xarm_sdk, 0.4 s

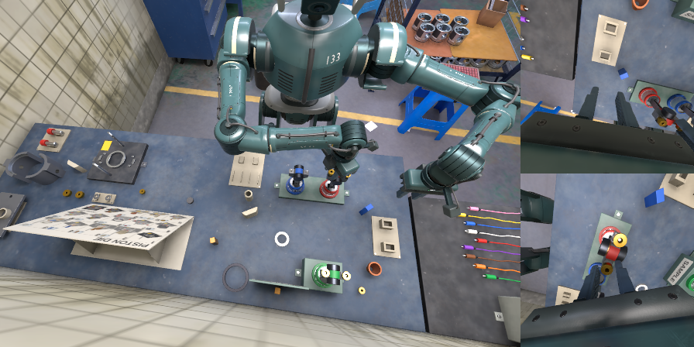R 351 112 999, 0 0 -100, 85 53 0, 28. L 420 322 1033, -1 1 -100, -1 -100 -1, 32. Base. Camera 692 -55 1697, -41 -8 -91, -12 99 -4
right.set_servo_cartesian([350.8, 112.0, 999.0, -179.9, 0.0, 121.9])
right.set_gripper_position(217)
left.set_servo_cartesian([420.0, 322.0, 1033.4, -179.4, 0.6, -0.5])
left.set_gripper_position(244)
base.move(0.0, 0.0, 0.0)

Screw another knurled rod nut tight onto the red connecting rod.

right.set_servo_cartesian([351.4, 112.3, 999.1, -179.9, -0.1, 175.3])
left.set_servo_cartesian([420.0, 322.1, 1033.1, -179.4, 0.6, -0.5])
